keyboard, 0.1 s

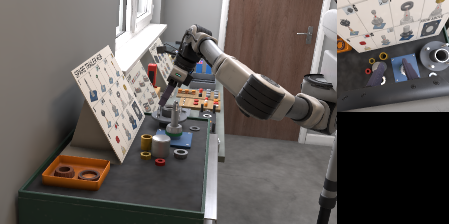R 14 413 1319, -41 91 5, 11 0 99, 50. Base. Camera 567, 2 33 95, 100 -7 0

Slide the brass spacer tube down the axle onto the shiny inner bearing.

> a8 f9 s7 l4
